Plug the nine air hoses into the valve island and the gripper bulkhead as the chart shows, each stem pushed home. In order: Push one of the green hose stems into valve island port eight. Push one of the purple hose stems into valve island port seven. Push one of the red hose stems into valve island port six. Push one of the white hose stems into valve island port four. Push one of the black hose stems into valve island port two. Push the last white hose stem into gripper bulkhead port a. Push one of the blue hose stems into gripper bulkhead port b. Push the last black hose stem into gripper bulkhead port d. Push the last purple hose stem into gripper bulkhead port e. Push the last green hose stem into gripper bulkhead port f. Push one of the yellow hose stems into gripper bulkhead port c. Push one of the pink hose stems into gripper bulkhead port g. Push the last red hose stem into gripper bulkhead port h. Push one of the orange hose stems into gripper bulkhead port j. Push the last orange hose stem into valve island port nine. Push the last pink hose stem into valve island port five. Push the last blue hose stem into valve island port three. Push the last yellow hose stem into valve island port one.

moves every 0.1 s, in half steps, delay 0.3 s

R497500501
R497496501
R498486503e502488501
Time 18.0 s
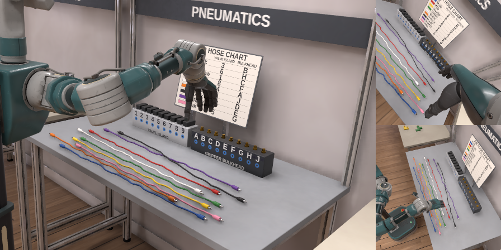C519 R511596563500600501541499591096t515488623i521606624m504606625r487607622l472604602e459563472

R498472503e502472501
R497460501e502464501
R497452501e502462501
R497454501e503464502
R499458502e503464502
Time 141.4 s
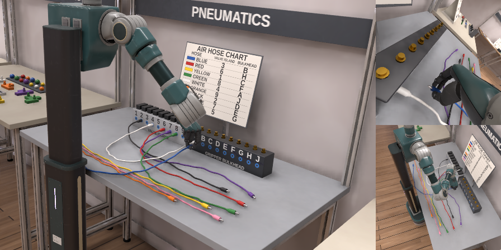C519 R513663663496600503574505433008t515531624i525554626m506555625r490543556l478542551e506605597

hold
hold
R498500499
hold
R503500504500506500500
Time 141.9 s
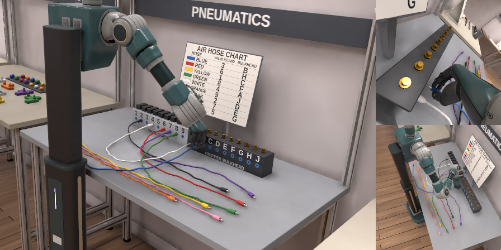C519 R518665669496600504575506434008t515531624i525554626m506555625r490543556l478542551e506606602

R510498508497512501500
R512498511496512503500
R512500511
R509500509500502500500
R505500507
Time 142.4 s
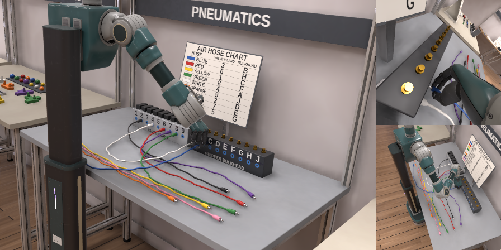C519 R520665670496600503571505430008t515531624i525554626m506555625r490543556l478542551e506607604

R502498505
hold
Rt505518494i497489496m500492495
hold
hold
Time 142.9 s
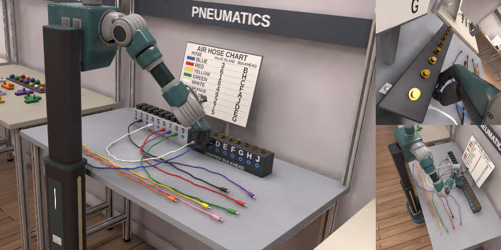C519 R522665672495600503570505429008t514531624i524554626m506555625r490543556l478542551e506608606

R497498501
R493498496
R495496497
R497496501
R500496504
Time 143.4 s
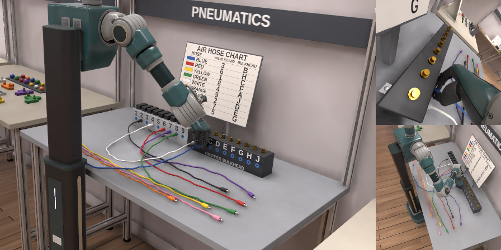C519 R522665672495600503570506429008t515531624i524554626m507555625r490543556l478542551e506608606

R502498505
hold
hold
hold
R500502500506496494500t506525491i496486494m498489495
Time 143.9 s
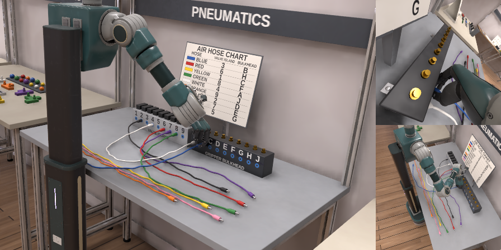C519 R522664672495600503570505429008t515531624i524554626m507555625r490543556l478542551e506608607

R500502500510494490500t506527490i496485494
R504502509510500490500m499488494e504494493
R511500517509506491500t506528489
R511498517
R506498515504502497500
R507500513
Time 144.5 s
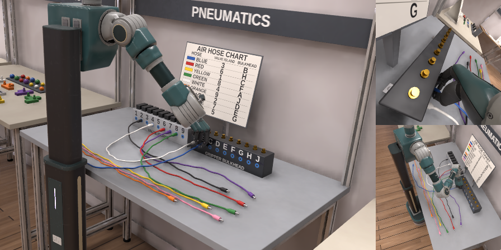C519 R523665673500600508572505430008t514531624i524553626m506554625r490543556l478542551e506607605

hold
Rt509527489
hold
Rt507521493i497489495m499491495
R503500506499496502500t502507499i499496499m499497499
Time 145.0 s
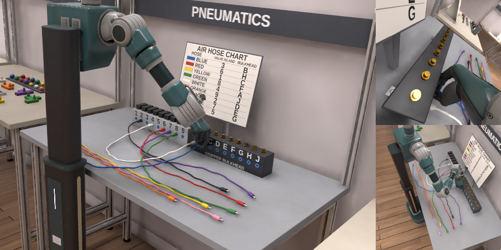C519 R523665673502599510570506429007t513532624i524553626m507555625r490543556l478542551e506608605

R498500499495492504500t500499500i500501500m500501500
R490504497492494507500t500499500i500501500m500501500
R484506496491496509500t500499500i500502500m500502500
R485506494494498506500t500498500i500502500m500502500
Rt500496499i500505499m500506499r500499501l500499501
R495498497t501499500i500510500m500505500r500497503
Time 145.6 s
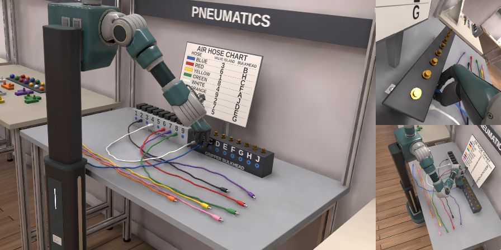C519 R523665673499600507573505432011t513530625i524556627m507556625r490543556l478542551e507607605

Rt501502500i499505499r500498506l501498505
Rr500500505l501499504
Rt501503500i499498499r500500504
R497500498i500499500l501498503
R496500495r500500502l501499503
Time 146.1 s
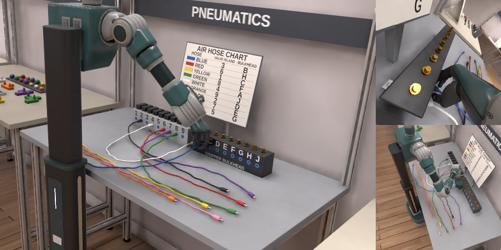C519 R521666673496600504573506432021t514527624i525564626m507562625r490540558l478541552e506608606

Rr500500502
Rr500500502
Rr500500502l500500501
Rl500500501
Rt500505500i500494500m500495500l500500501
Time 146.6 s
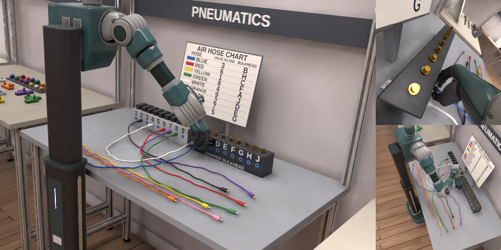C519 R521666672496600504573506432017t515530624i524563626m507563625r490540565l479539558e506607605

hold
Rt500500499i500494500m500495500
Rt500499500i500494500m500495500
Ri500499500m500495500
Rm500494500
Rt501510498i499493498m499497498
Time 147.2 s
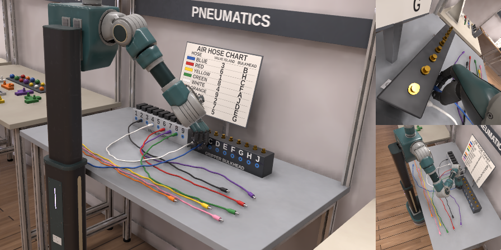C519 R521666672496600504573506432011t515532624i524558626m507557625r490540566l479539559e506607605

Rt503525491i497485495m499491494r500500497l500501498
Rt503532487i496481493m498486492l501500497
Rr500500497l501500497
R497498501t504531486m500486492r500500497l501500497
R497498505500502500500t504535484i492481491m503486492r500500497
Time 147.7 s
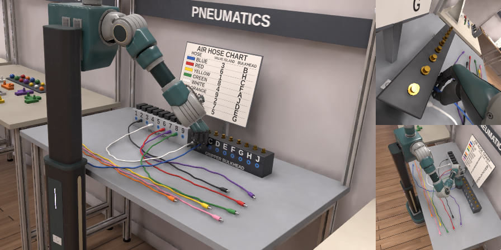C519 R521666672496600504573506432007t515533624i525555626m507554625r490540565l479539558e506607605

R500496512t505538480i491479490m503485491r500500497l500500498
R505494519500504500500t506540479i491478490r500500497l500500498
R510492526503508499500m501483489l500500498
R515492534504510497500i493476489m499480489r500501497l500501498
R518494533502508497500t507540479i494475488m498480488
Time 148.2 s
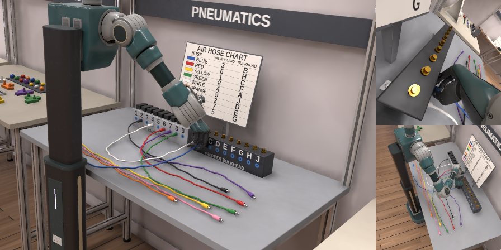C519 R521666672496600503572505431004t514534624i526554626m504552625r490540560l479539554e506608606

hold
Ri493474488m498478487r499501499l500501499
hold
hold
R506494510505490498500r500502499l500501500
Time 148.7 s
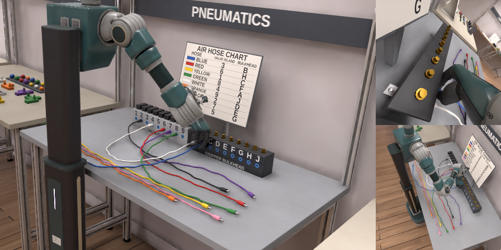C519 R522666674496600502567505426004t512535624i524555627m507554626r491541557l479540552e505610611

R500496496505482498500
R495496493
R490498492
R491498495
R491498495500498500500
hold
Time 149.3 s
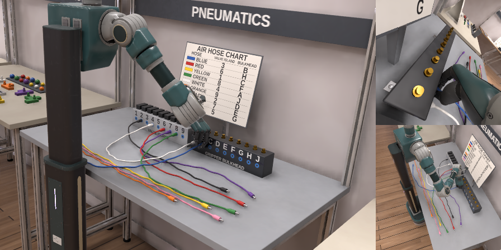C519 R522666673496600504572505431004t514535624i527555627m506553626r490543556l478542551e506608607

hold
R495498497t505539481i492477490
R497498498t503528488i494485493m499489492r500499502l500499501
R495498497t501503498i499503498m500510499r500498505l501499503
R492496493t501484501i501518499m501524501r500496507l501497506
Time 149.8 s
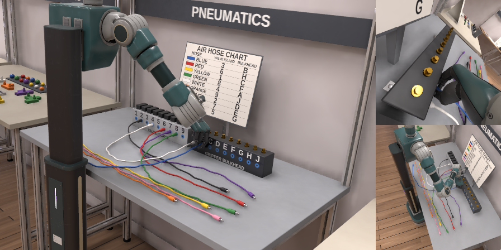C519 R522666673497600505573506431004t515535624i527555627m506553626r490543556l478542551e506608606

R488482489t500479501i499521499m500521500r500498507l501498507e509490491
R485466485t500480501i499518499m499515500e517480486
R476456477500504500500t500493500i498507499m499504499r500501503e545452489
R465450464500510500500e574418491
R459448445498518499500t500502500i499499500r500500501e574406486
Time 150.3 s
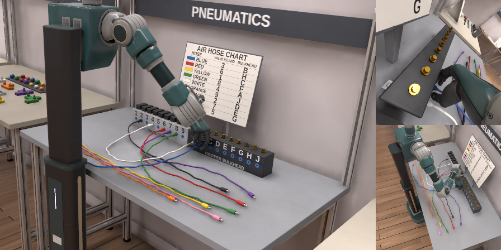C519 R521664672496600504573506432033t515523625i525570626m507573626r490540563l479539557e506607605

R460454427497526501500e552414476
R483470415497538501500e529428457
R508488411497548501500e511442440
R524500415497548501500e488466427
R532506422498542499500e469488423
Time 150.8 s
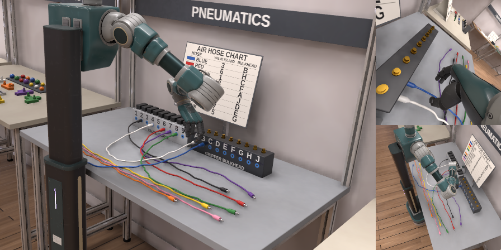C519 R513652660498600504564505423045t515516625i523577625m506577625r490540566l479539559e521589601

R538508420498540499500e462492424
R543508414498544499500e459490427
R546508409498548499500e456488432
R547508403497550498500e458484440
R548508401497550498500e462484449
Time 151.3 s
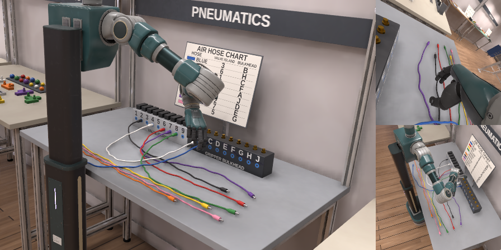C519 R520652637499600504527504404045t515517625i523577625m506577625r490540566l479539559e517581583

R549508404498550499500e464488457
R550510406498552499500e467498468
R545512411496556500500e474508481
R538522423496550500500e483514493
R526536446497534498500
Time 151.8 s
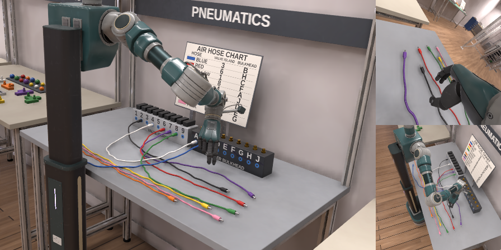C519 R532654614500600502486502401045t515517625i523577625m506577625r490540566l479539559e506577567

R515544469498518499500
R506546490498510499500
R500536500499508497500
R496518503
R497504501
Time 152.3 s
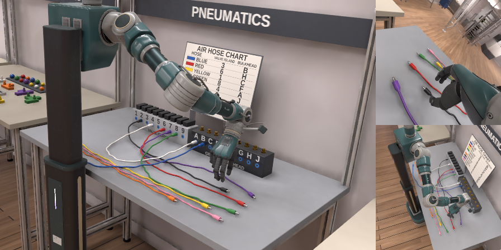C519 R543663593500600500446500416045t515517625i523577625m506577625r490540566l479539559e501581565

R497500501500500500500
hold
Rt500497500i500503500m500503500
R497498501500504500500
R497498501500506500500m500502500
R496500503500508500500e494514503
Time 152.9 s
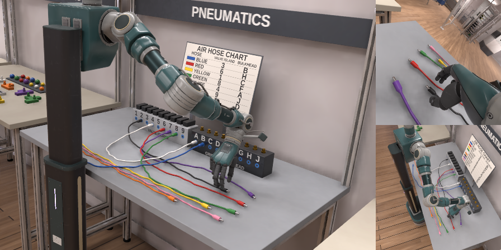C519 R543668593500600500443500418045t515517625i523577625m506577625r490540566l479539559e501584567

R495500502500506500500e491518504
hold
hold
hold
hold
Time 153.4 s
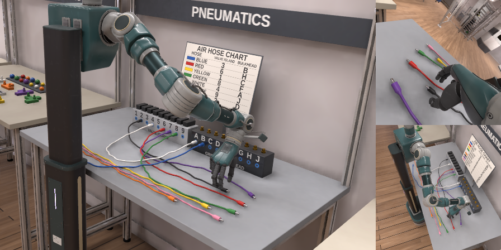C519 R543668593500600500439500421051t515514625i523579625m506580625r490540566l479539559e500587567

hold
R499498502
R501498503
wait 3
R498508503t500505500i500496500m500495500
R498518503t500506500i500495500
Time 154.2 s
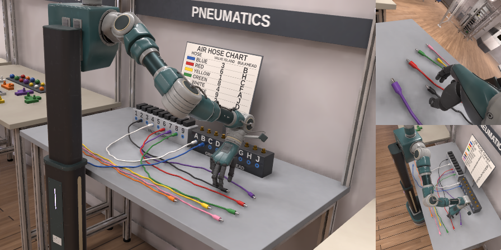C519 R543668593500600500439500421051t515514625i523579625m506580625r490540566l479539559e500587568

R498518503t500506500m500495500
R499514502501500498500t500505500i500496500m500495500
R501508503t500505500i500496500m500495500
R503502506t500505500i500496500m500495500
R507498508t500505500i500496500m500495500
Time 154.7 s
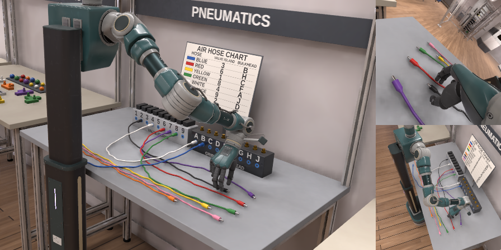C519 R543671594500600500439501421040t515520625i523575625m506574625r490540566l479539559e500589569

R507498508t500505500i500496500m500495500
R501502503t500506500i500496501m500495500
R495506497t499506500i500496501m500495500
R495512497t499505500i500495500m500497500
R496514500t500506500i500493500m500501500
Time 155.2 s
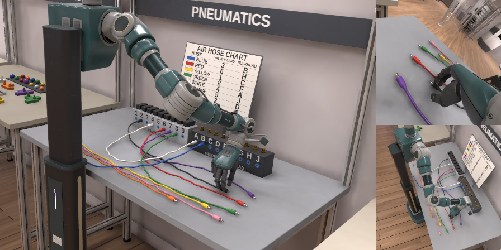C519 R545672595501600501439501421025t516527625i523568625m506566625r490540566l479539559e501590571

Rt500506500i500493500
R497502501t500506500i500493500
R497504501t500504499i500497499m500498500
Rt501510496i499494497m500495498r500500498l500500499
Rt502516494i499492496m500492497r500500497l500500497
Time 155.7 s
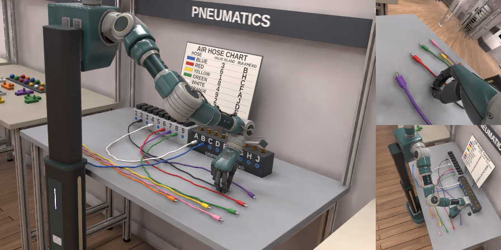C519 R544674595501600501439501421013t515535625i524561627m506564625r490540566l479539559e500591571

Rt502517493i498491496m500493497r500500497l501500497
Ri498491497r500500497
Rr500500497l501501498
Rr500500497l500500498
Rr500500497l500500498
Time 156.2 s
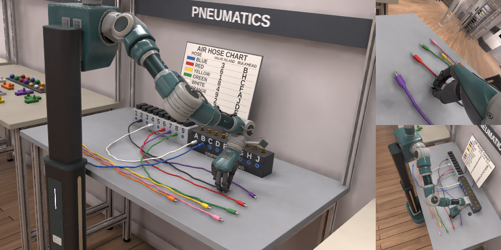C519 R545675595501600501439501421009t515537624i524560625m506562625r490540563l479539557e501591572

R496500500r500500497l500500498
R496492500
R496480500
R492464507500498500500t503516495r500501498l500501499
R487452516500492500500
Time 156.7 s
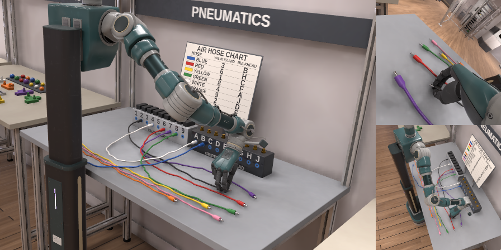C519 R545675595501600501439501421009t514537624i523559625m506561625r490540559l479539554e501591572

R481442526500484500500e496486486
R476442535500478500500r499501499l500501499e495488488
R472456542502466501500
R470472545502456501500
R469488547500452500500r500502499
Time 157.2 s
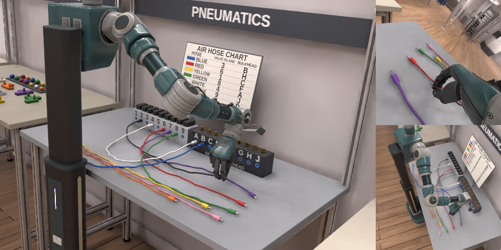C519 R542663599501600501446501416009t515537624i523560625m507562625r490541557l479540552e500587568

R467500548502450501500
R467502548502450501500
R467502548502450501500
R468502549502450501500e524486514
R468504549502450501500
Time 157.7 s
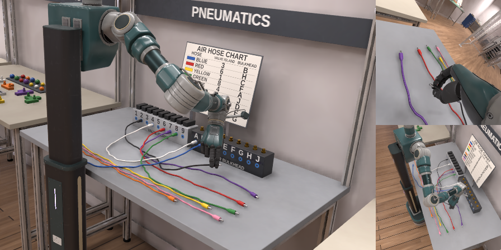C519 R533658611500600502485502401009t515537624i523560625m507562625r490543556l478541551e502583567

R468502549502448501500
R467502548503448502500
R467502548503450502500
R467504548502450501500
R473504549502448501500
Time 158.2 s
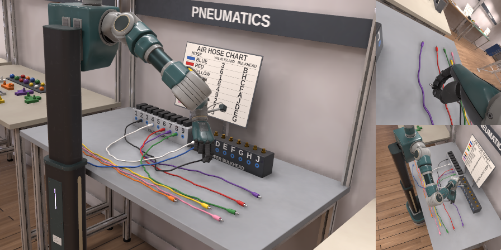C519 R525659624499600503533503406009t515537624i523560625m507562625r490543556l478541551e507582571

R483506550502450501500
R504508555502468501500e510518526
R527512559502488501500
R544514561503496499500
R551514560
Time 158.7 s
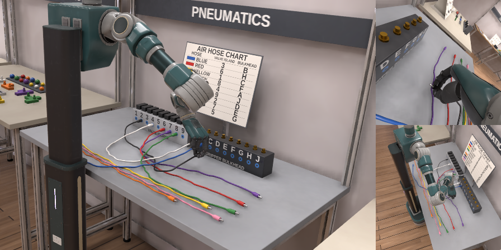C519 R519660638496600503572505431009t515537624i523560625m507562625r490543556l478541551e509584576

R548512554
R536508543501498498500
R518504521
R503500506
hold
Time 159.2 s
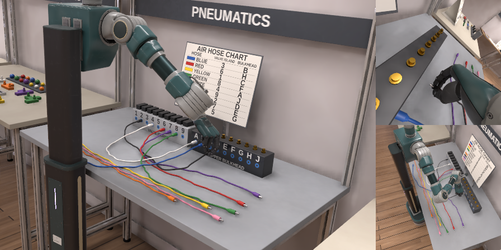C519 R531664654496600504574506433009t515537624i523560625m507562625r490543556l478541551e510595587

hold
hold
hold
R497500498
hold
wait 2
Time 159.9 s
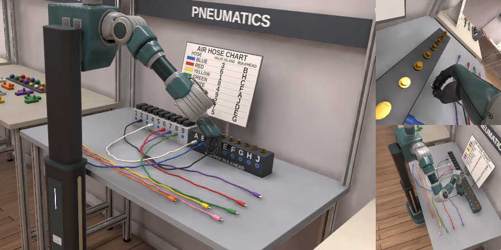C519 R533664656497600505575505434009t515537624i523560625m507562625r490543556l478541551e510596589

R504500509500502500500
R510502519501504498500
R510502519501504498500
R508500514
R507498508
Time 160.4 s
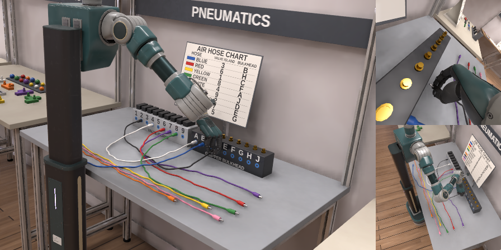C519 R534664657497600505574505433009t515537624i523560625m507562625r490543556l478541551e510597590

R505498507
Rt504516495
R501498503
hold
hold
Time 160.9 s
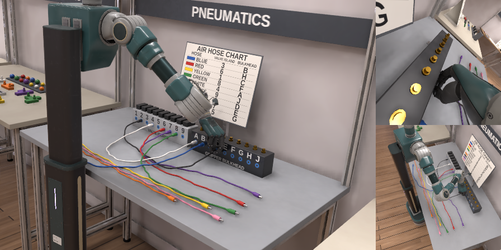C519 R536665659497600505573505432009t514537624i523560625m506562625r490543556l478541551e510599594

R497498498e505490496
R494498494
hold
R499498497
R502498501
